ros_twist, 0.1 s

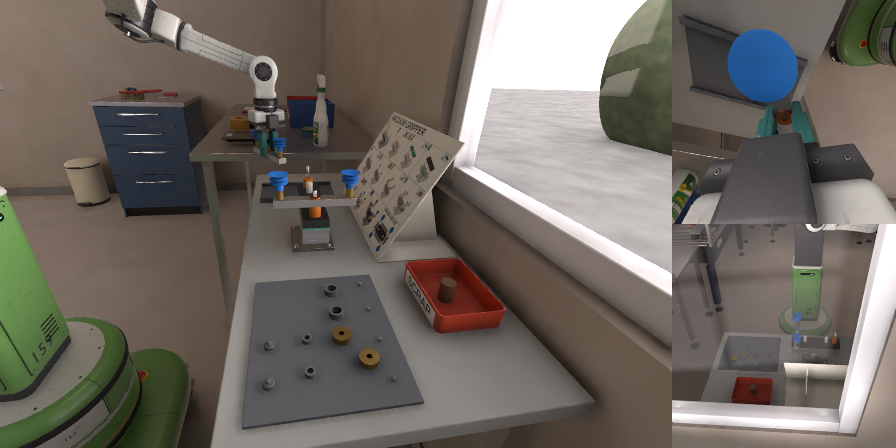R 529 335 144, 0 1 -100, -88 -48 -1, 24. Base. Camera 564 -649 395, 16 88 -45, 99 -16 3

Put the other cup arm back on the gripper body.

twist: {linear: {x: 0.069, y: -0.152, z: 0.129}, angular: {x: 0.00, y: 0.08, z: 1.07}}
gripper: {position: 0.000}
cmd_vel: {linear: {x: 0.000, y: 0.000}, angular: {z: 0.00}}
